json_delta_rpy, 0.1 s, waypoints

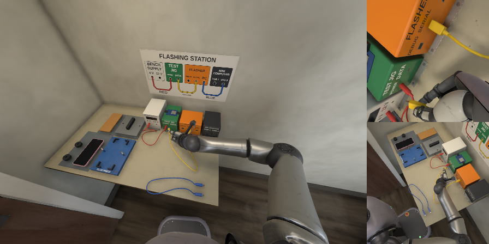R 529 98 88, 54 84 -6, 23 -21 -95, 0, tips 13 32 105, 14 48 106, 6 38 53, -8 37 47. Base. Camera 130 3 621, 67 4 -75, 5 -100 0

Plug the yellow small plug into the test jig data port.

{"arm": {"position": {"x": 21.8, "y": -3.7, "z": -41.1}, "rotation": {"roll": 11.0, "pitch": 10.4, "yaw": -13.5}, "thumb": {"thumb_x": 2.0, "thumb_y": 6.0, "thumb_z": -2.0}, "index": {"index_x": 0.8, "index_y": -7.5, "index_z": -2.5}, "middle": {"middle_x": 0.0, "middle_y": 0.2, "middle_z": 0.5}, "ring": {"ring_x": 0.0, "ring_y": 0.0, "ring_z": -0.1}}, "base": {"forward": -0.5, "left": -0.3, "turn_left": 0.0}}
